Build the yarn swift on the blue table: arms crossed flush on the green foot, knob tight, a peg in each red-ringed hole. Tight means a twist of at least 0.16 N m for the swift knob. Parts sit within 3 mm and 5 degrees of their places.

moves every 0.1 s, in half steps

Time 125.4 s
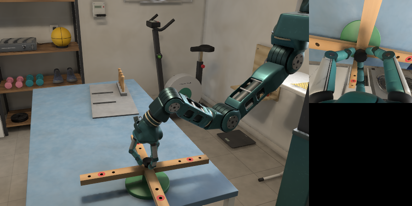C523 R497643453500600500599500487030t500476653i520512652m481511653e566613482

R500500500500608500500t500511496
R500500500501610499500t500512495i486492493m516491492
R500500500503600500500t500513495i485491493m517490492
R501498501501582501500i484491492m518490491
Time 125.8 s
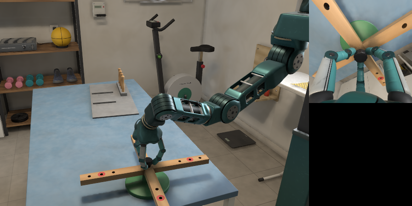C523 R497643453500600500563500422028t500477652i520511652m481511653e563600475

R501498501501552501500
R501498501500522500500
hold
R501498501500500500500
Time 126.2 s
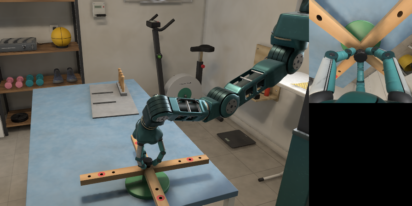C523 R497643453500600500549500413028t500477652i520511652m481511653e561594474

hold
Ri485491493m517490491
Rt500506498i493496497m508495496
Rt500499500i500500501m500500501
R501498501500482500500i501500500m499500500
R500500500500458500500t500498500i501501500m499501500
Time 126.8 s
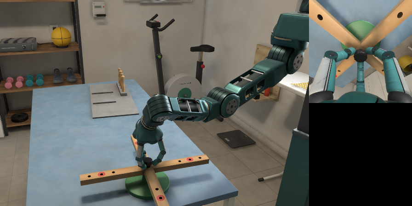C523 R497642453500600500553500415032t500476653i521512653m480512654e561595474

R501502499499430499500t500498500i502501499m499501499
R501500499499404499500t500497499i503501499m498501499
R501500501500390500500
R500500503500390500500t500501500i500500501m501499500
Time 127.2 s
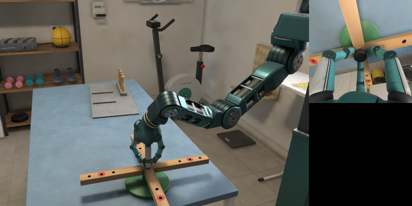C523 R498643453501600500593499464036t500473652i523513652m478513653e566609479

R500500503499400501500t500505501i497498501m505497500
R499500501499420501500t500509501m505497500
R500500500500466500500t500505500i495497500m505497500
R500500500500520500500t500502499i498499499m502499499
